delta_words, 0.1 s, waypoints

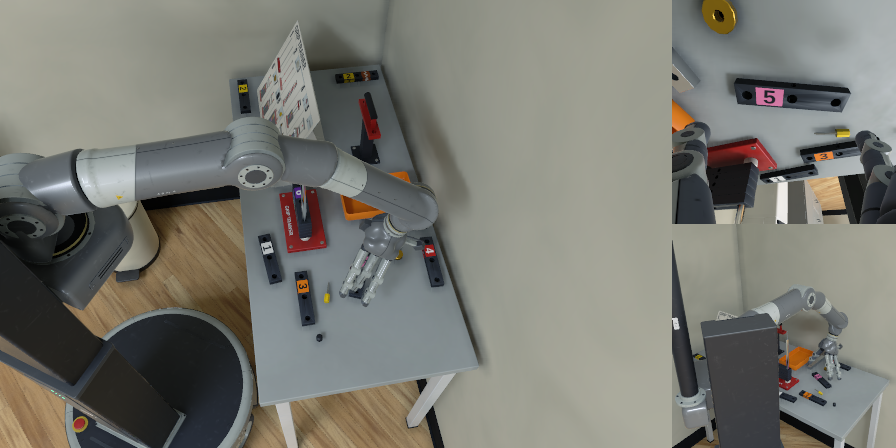R 97 1161 660, -36 93 8, -20 0 -98, 152, tips 0 -93 176, 30 125 157, 0 91 178, -30 123 159. Base. Camera 1981, 2 84 55, 100 -3 0

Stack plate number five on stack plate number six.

R right 10 down 6 near 12 cw 2 tipright 1 close 1t500500500i500499501m500499500r500503497 B499500500
